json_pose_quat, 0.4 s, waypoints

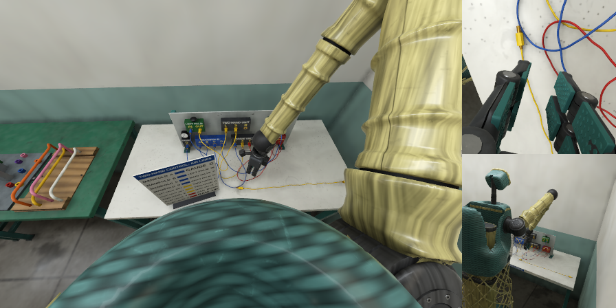R 479 -187 184, 4 5 -100, 80 -60 0, 30. Base. Head -10 55. Camera 121 -14 865, 56 -10 -82, -17 -99 0
{"arm": {"position": [0.479, -0.187, 0.184], "rotation": [0.016, -0.894, -0.448, -0.028], "gripper": 0.030}, "base": [0.000, 0.000, 0.000], "head": [-0.169, 0.962]}

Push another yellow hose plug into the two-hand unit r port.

{"arm": {"position": [0.451, -0.152, 0.075], "rotation": [0.021, -0.798, -0.601, -0.025]}}
